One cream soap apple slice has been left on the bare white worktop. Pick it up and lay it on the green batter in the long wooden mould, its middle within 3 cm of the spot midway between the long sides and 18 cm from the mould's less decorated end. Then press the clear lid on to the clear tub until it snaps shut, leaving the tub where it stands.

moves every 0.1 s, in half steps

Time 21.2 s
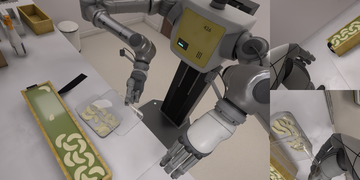C548 R510632352476507403508600505000t519544623i520558623m507549568r489547561e465590457 L547606295500600500577500563104t509510633i525388635m507387635r489387631e639605298

R427504547498494498500t500504498i500496498m500500501
R447500533498494498500t500504498i500497498r500500501
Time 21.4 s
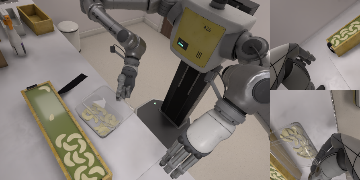C548 R502633358478506403509600504000t519544622i519558623m507549568r489547561e462587468 L547606296500600500577500563104t509510633i525388635m507387635r489387631e639605298

R469500520t500503499i501497499m500499502r500499502
R486500510t500503499
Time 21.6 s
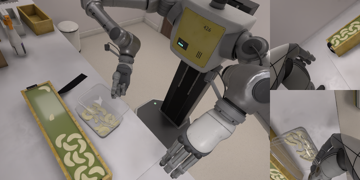C548 R498633360479506402509599504000t519544622i519558623m507548569r489546562e462587474 L547606296500600500577500563104t509510633i525388635m507387635r489387631e639605298

Rt500503499m500499502r500499502
Rt500503499i500497499
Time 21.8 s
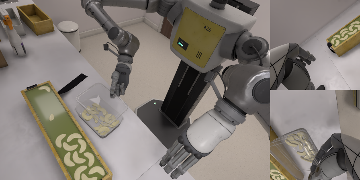C548 R497633360479506402509599504000t519544622i520558624m507547570r489546563e461587475 L547606296500600500577500563104t509510633i525388635m507387635r489387631e639605298

hold
hold
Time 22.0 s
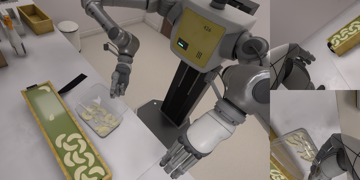C548 R497633360479506402509599504000t519544623i519559624m507547571r489545563e461587475 L547606295500600500577500563104t509510633i525388635m507387635r489387631e639605298

hold
R504498503
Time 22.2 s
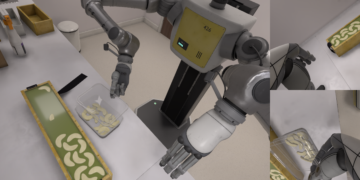C548 R497633360479506402509599504000t519544623i519559624m507547571r489545563e461587474 L547606296500600500577500563104t509510633i525388635m507387635r489387631e639605298

hold
hold
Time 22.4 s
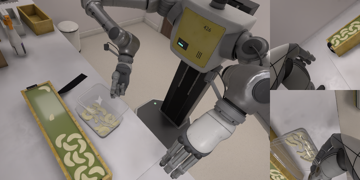C548 R498633360479506402509599504000t519544623i519559624m507547571r489545563e461587474 L547606296500600500577500563104t509510633i525388635m507387635r489387631e639605298

hold
R502514500499502504500
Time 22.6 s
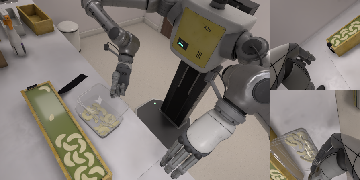C548 R498633360479506402509599504000t519544623i519559624m507547571r489545563e461587474 L547606296500600500577500563104t509510633i525388635m507387635r489387631e639605298

R504530501497502508500
R504536503497502510500t500504498m499500501
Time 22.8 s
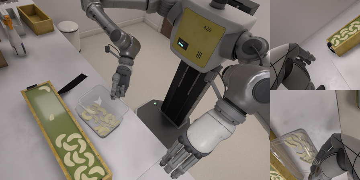C548 R498636360478505402507600503000t519544623i519559624m507547571r489545563e462590473 L547606296500600500577500563104t509510633i525388635m507387635r489387631e639605298

R501534504499502508500t500503499
R502528502499502506500t500503499e503522490
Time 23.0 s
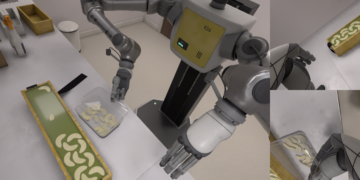C548 R498640360478503403504600503000t519544622i519559624m507547572r489545563e462594473 L547606295500600500577500563104t509510633i525388635m507387635r489387631e639605298

R502520502t500503499e503514492
Rt500503498r500500501
